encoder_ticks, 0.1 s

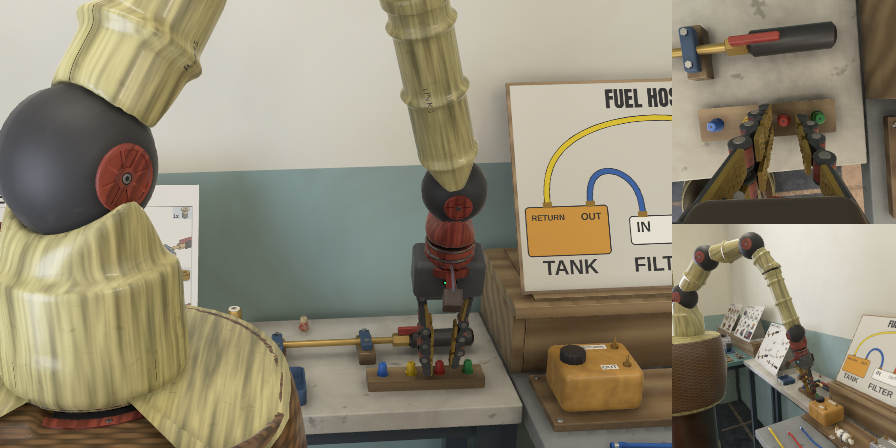R joints 41 40 31 89 50 13 -90, 522 -363 48, 26 0 -97, 0 -100 0, 25. Torso joints 408. Camera -774 -200 748, 93 -1 -36, -2 -100 -1
2515,2505,2399,3061,2618,2197,1029,25,408

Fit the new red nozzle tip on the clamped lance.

2514,2506,2407,3052,2627,2194,1020,25,408
